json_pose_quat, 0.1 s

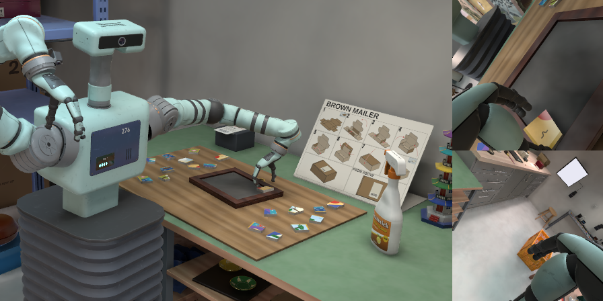R 363 -392 505, 0 0 -100, 100 0 0, 81, tips 13 -10 103, 18 89 104, 3 90 105. L 208 617 63, 5 10 -99, 44 89 11, 54, tips 12 -6 104, 18 -73 105, 4 -73 105. Base. Camera 1323 -1141 874, -56 76 -32, 79 61 5
{"right": {"position": [0.363, -0.392, 0.505], "rotation": [0.002, 0.708, 0.707, 0.000], "gripper": 0.081, "thumb": [0.013, -0.010, 0.103], "index": [0.018, 0.089, 0.104], "middle": [0.003, 0.090, 0.105]}, "left": {"position": [0.208, 0.617, 0.063], "rotation": [0.012, 0.225, 0.973, 0.054], "gripper": 0.054, "thumb": [0.012, -0.006, 0.104], "index": [0.018, -0.073, 0.105], "middle": [0.004, -0.073, 0.105]}, "base": [0.000, 0.000, 0.000]}

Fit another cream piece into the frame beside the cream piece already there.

{"right": {"position": [0.364, -0.391, 0.505], "rotation": [0.001, 0.708, 0.707, 0.001]}, "left": {"position": [0.208, 0.615, 0.072], "rotation": [0.010, 0.276, 0.960, 0.035], "gripper": 0.060, "thumb": [0.012, -0.003, 0.104], "index": [0.018, -0.075, 0.105], "middle": [0.004, -0.075, 0.105]}}
